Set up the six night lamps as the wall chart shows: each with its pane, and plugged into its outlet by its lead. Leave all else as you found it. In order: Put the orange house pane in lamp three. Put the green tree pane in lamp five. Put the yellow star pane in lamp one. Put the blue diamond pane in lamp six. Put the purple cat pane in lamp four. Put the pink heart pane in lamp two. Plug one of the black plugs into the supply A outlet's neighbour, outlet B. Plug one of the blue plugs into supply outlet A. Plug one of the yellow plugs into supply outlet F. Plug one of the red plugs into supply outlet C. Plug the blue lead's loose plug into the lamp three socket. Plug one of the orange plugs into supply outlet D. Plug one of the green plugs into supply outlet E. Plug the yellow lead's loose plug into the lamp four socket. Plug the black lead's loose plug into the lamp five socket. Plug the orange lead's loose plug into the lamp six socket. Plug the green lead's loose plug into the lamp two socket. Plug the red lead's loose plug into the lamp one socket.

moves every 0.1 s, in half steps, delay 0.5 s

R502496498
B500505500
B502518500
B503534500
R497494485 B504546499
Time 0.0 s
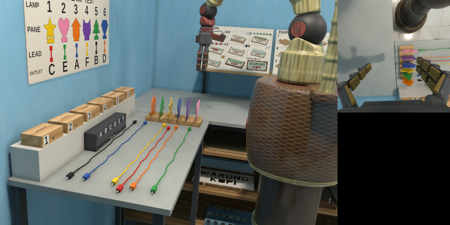C515 R545547650500600500475500403132e590401593

B505549499
B505545500
B503533500
B501517500
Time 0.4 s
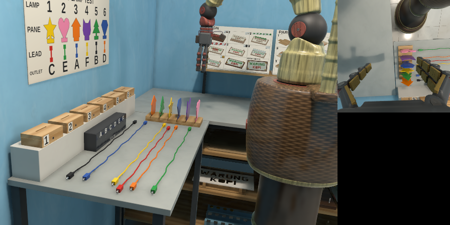C515 R544547646500600500475500403132e589401590

hold
hold
hold
hold
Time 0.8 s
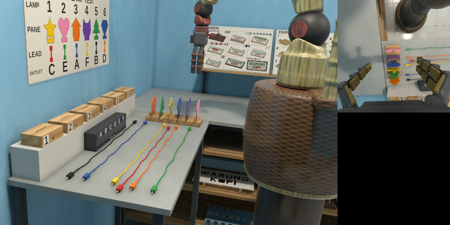C515 R536546625500600501475501403132e582401572

hold
hold
hold
hold
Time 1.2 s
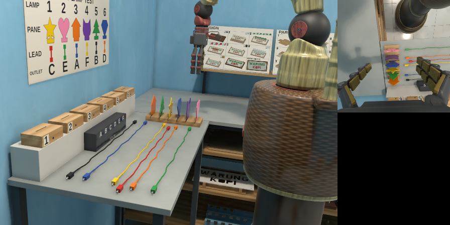C515 R537547626500600500475500403132e581402569

R491500502500510500460
R479502504500520500460
R468506506500530500460
R464506507500534500500
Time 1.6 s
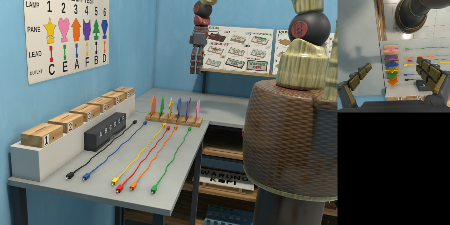C515 R536547624500600500475500403132e581401568

R464510509500536500500
R463508511502538500460
R463508511502538502460
R464508509502538502460
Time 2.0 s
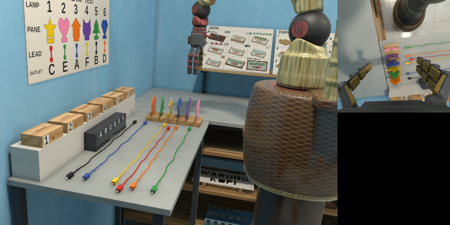C515 R532548626500600500462500407132e578403570

R464510509500536500460
R464510509500536500460
R463510511500538502460
R465512511502538502460
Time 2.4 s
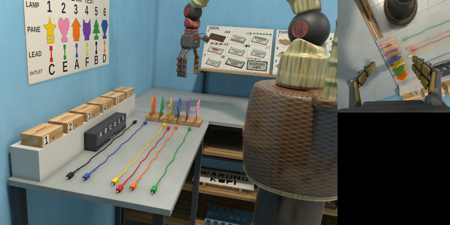C515 R525550628501600500441501419108e574406572

R465512509502538500460
R466512508500538500465
R464512509500536502500
R465516509502536502500
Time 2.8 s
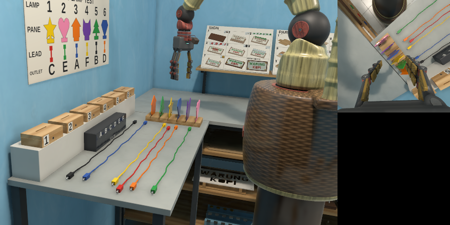C515 R517553631501600500421500438071e569410575

R465516509502538500500
R465516509500538500500
R465516509500538502500
R467518510502538502500
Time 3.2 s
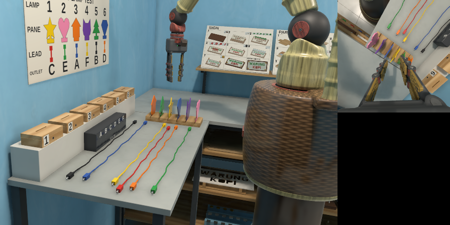C515 R508557634500600500406500466030e562417579

R467516510502538500500
R468516508502536500500
R475514505500530500500
R481510502500522502500
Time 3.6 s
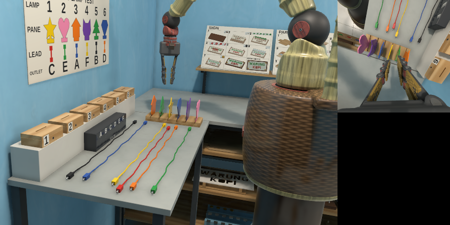C515 R500561637500600499400500493022e557422582

hold
hold
R502496498502500500500
hold
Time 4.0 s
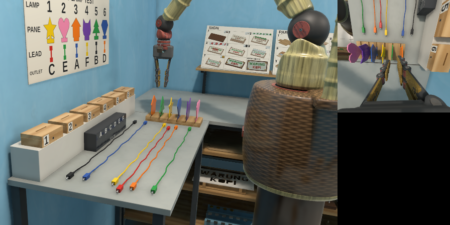C515 R494565639501600500401501517022e553427584

hold
hold
hold
R503494495
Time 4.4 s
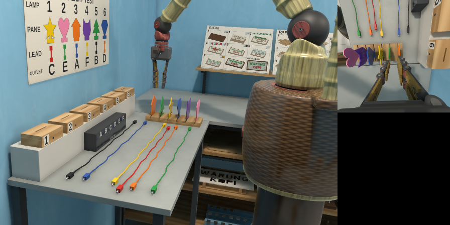C515 R492566640500600500403500524022e552429584

R503492495
R503492495
hold
hold
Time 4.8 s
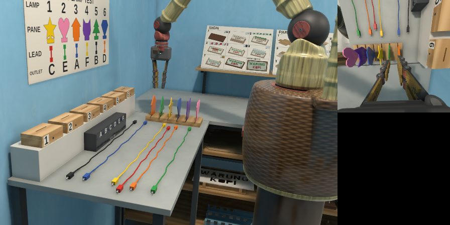C515 R492566640500600500403500524022e552429584

R482522498500502500500
R464550499500506500500
R468574498
R484576499
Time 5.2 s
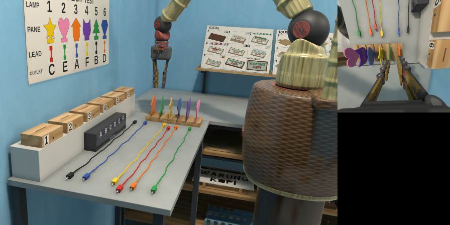C515 R492565639500600500403500524022e552429584

R499570496
R503556495
R503532496
hold
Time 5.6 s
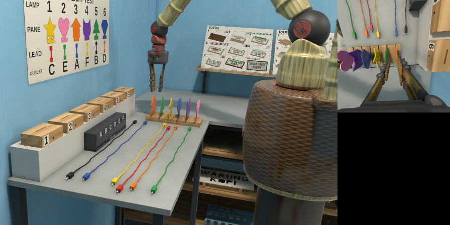C515 R488573640500600500404500526022e548434586

hold
R503496496502500500478
hold
hold
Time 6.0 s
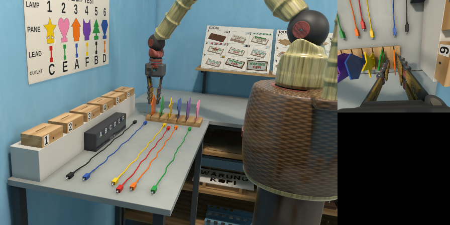C515 R487587639501600500404501526022e544444589

hold
hold
hold
hold
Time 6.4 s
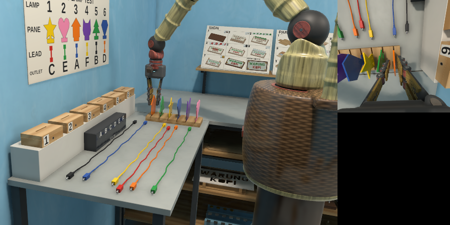C515 R487588640500600501404500526022e543445589

hold
hold
hold
R501468494498502500500
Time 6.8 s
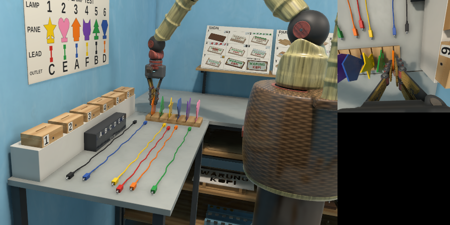C515 R486588640500600501403500526004e543445589

R497444485
R482436456
R467452422
R456462406
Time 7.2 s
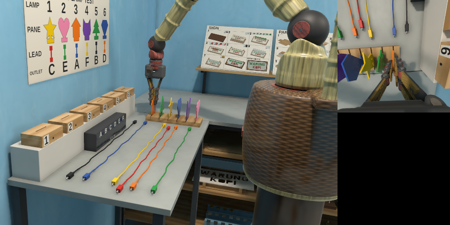C515 R486588640499600501403499526003e543445589

R452464405500498500500
R453464407
R457462408
R458464406498500500500
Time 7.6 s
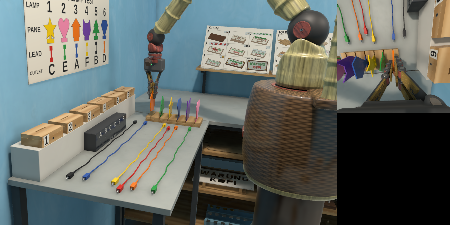C515 R484578634499600500404499527003e544439585

R456462406
R456464404
R456462406
R456464406498498500500
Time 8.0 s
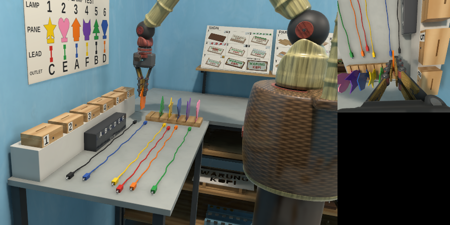C515 R473572614500600501403499526003e541433573

R455464407
R457464408
R455464407
R455464407500498502500
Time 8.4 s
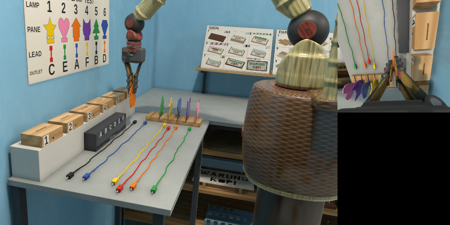C515 R463564594500600501403500526003e537428562

R455466409
R449472417
R441484429
R432498450
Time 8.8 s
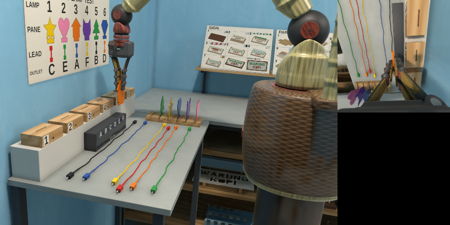C515 R453557575500600500403500525003e535426551

R431510468
R437514479
R450512486
R473504491
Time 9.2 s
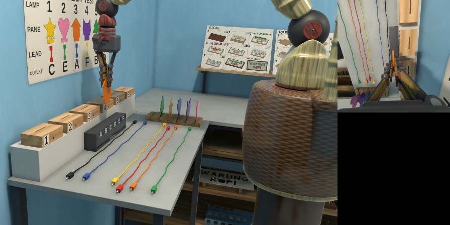C515 R441552556500600501403500524003e531426541

hold
hold
R504494503
hold
